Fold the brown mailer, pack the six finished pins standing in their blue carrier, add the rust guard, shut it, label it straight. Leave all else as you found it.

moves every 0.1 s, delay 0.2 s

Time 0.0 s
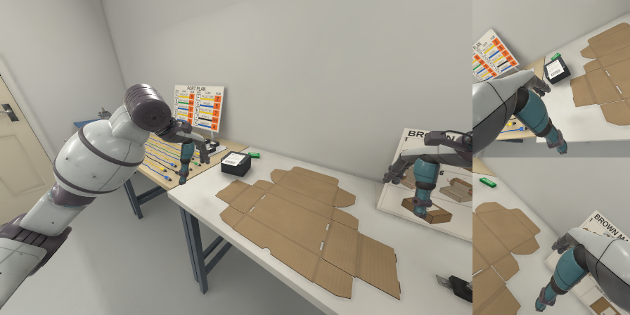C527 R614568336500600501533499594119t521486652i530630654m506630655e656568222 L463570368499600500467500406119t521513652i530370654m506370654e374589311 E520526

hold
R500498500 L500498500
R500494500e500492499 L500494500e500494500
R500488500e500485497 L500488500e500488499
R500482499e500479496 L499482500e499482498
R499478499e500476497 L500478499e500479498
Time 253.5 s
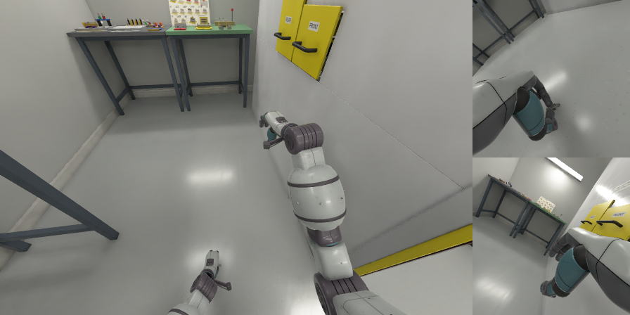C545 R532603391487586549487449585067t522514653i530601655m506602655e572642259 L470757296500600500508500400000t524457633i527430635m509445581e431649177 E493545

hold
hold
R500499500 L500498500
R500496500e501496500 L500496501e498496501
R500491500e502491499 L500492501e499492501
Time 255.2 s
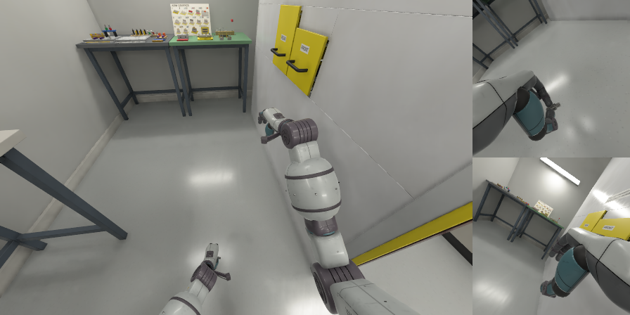C545 R531604399487586550487449585067t522514653i530601655m506602655e573640265 L468758306500600501508501400000t524457633i527430635m509445581e430650185 E493545

R500479500e500476498 L500480499e501478501
R500479500e500476498 L500479499e500478500
R500478500e501476499 L501477500e500478500
R500477500e501476499 L500477501e500479501
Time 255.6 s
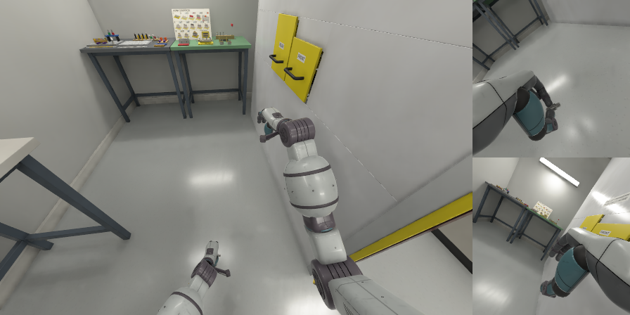C545 R530605402487586550487449585067t522514653i530601655m506602655e573640267 L468759309500600501508501400000t524457633i527430635m509445581e429651188 E493545

R500479500e501477499 L500479501e500479501
R500480500e500478498 L500480500e500479501
R500479500e500477499 L500478500e499479500
R500478500e500477500 L499478500e499479500
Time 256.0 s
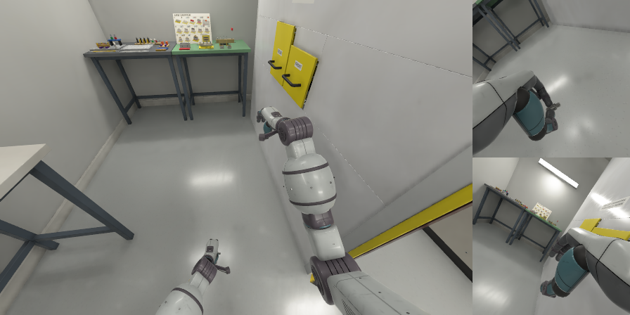C545 R530605405487586550487449585067t522514653i530601655m506602655e573640270 L468760312500600501508501400000t524457633i527430635m509445581e429652191 E493545

R500478500e501477500 L499479500e499480500
R500479500e500478500 L500480499e500480500
R500478500e500478500 L500478500e499480500
R500478500e500478500 L500478500e499480500
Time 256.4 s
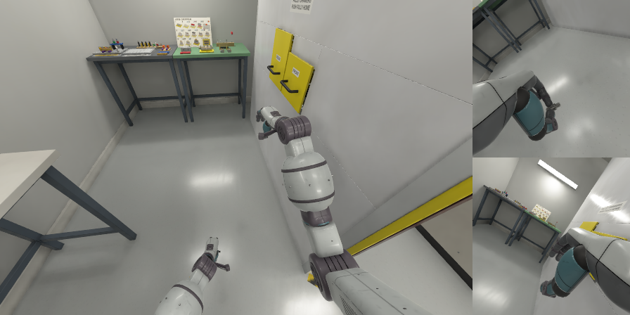C545 R530606407487586550487449585067t522514653i530601655m506602655e572640272 L467760314500600501508501400000t524457633i527430635m509445581e428653193 E493545

R500479500e501478500 L500478501e499480501
R500480500e501478500 L500479501e500480501
R500478501e500478500 L500478501e499480500
R500478501e500478500 L500479500e499480500
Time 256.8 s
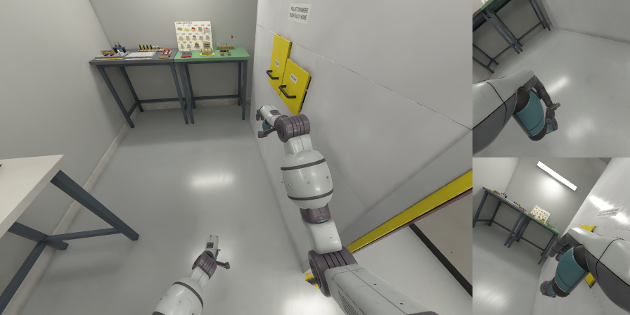C545 R529606409487586550487449585067t522514653i530601655m506602655e572641274 L467760316500600501508501400000t524457633i527430635m509445581e428654195 E493545

R500477500e500477500 L500478500e499479500
R500477500e501477499 L500477500e499478500
R500477500e501476499 L500476501e499478500
R500478500e501477499 L500478500e499478501
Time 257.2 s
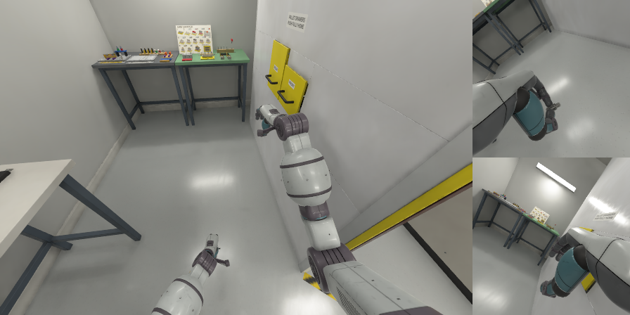C545 R529606411487586550487449585067t522514653i530601655m506602655e572640276 L467760318500600501508501400000t524457633i527430635m509445581e427654197 E493545

R500477500e501476499 L500477500e499478500
R500476500e500475500 L500477500e499477500
R500477500e500475498 L500477501e500477501
R500479500e501475497 L500479501e501477502
